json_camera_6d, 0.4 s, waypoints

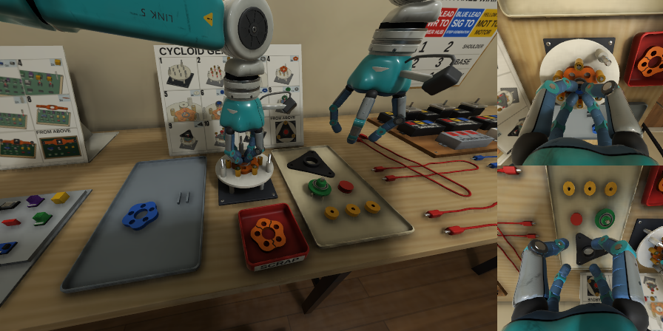R 210 -68 326, 0 79 62, -82 -36 45, 48, tips 0 -31 123, 31 0 123, 0 31 123, -30 0 123. L -12 -20 361, -1 79 62, 80 37 -47, 11, tips 0 11 121, 14 0 121, 0 -14 122, -13 0 122. Base. Head -10 38. Camera 285, 0 -79 -62
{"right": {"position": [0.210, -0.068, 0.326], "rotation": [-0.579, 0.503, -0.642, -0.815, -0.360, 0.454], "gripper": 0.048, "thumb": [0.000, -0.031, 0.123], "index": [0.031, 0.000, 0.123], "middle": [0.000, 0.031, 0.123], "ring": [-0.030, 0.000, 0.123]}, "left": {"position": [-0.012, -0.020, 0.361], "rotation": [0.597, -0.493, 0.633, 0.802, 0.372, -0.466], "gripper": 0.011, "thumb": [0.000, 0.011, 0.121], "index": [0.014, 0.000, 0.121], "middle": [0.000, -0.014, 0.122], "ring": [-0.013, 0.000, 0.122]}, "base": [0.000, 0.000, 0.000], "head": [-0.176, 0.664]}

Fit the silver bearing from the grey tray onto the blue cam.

{"right": {"position": [0.210, -0.068, 0.326], "rotation": [-0.579, 0.503, -0.642, -0.815, -0.360, 0.454], "gripper": 0.048, "thumb": [0.000, -0.031, 0.123], "index": [0.031, 0.000, 0.123], "middle": [0.000, 0.031, 0.123], "ring": [-0.031, 0.000, 0.123]}, "left": {"position": [-0.012, -0.019, 0.362], "rotation": [0.597, -0.493, 0.633, 0.803, 0.372, -0.467], "gripper": 0.032, "thumb": [0.000, 0.023, 0.124], "index": [0.023, 0.000, 0.123], "middle": [0.000, -0.024, 0.124], "ring": [-0.023, 0.000, 0.124]}, "base": [0.000, 0.000, 0.000], "head": [-0.176, 0.664]}
